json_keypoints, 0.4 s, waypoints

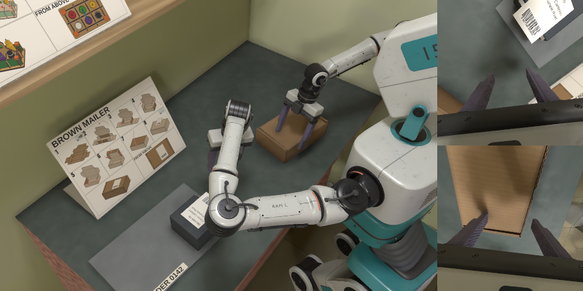R 431 45 83, 1 27 -96, -99 -10 -4, 98. L 427 346 137, 17 8 -98, 31 94 13, 71. Base. Camera -247 830 1130, 56 -39 -74, -58 -82 0
{"right": {"points": [429.5, 12.8, 198.1, 489.3, 50.7, 84.6, 371.8, 39.5, 80.4]}, "left": {"points": [407.0, 337.0, 254.7, 440.9, 389.5, 142.5, 412.7, 303.3, 130.9]}, "base": [0.0, 0.0, 0.000]}

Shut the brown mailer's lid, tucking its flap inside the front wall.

{"right": {"points": [430.4, 13.1, 193.6, 487.9, 50.5, 78.8, 370.6, 39.1, 76.8]}, "left": {"points": [374.1, 388.0, 262.9, 363.2, 476.0, 165.7, 377.8, 374.5, 132.1]}, "base": [0.0, 0.1, 0.000]}
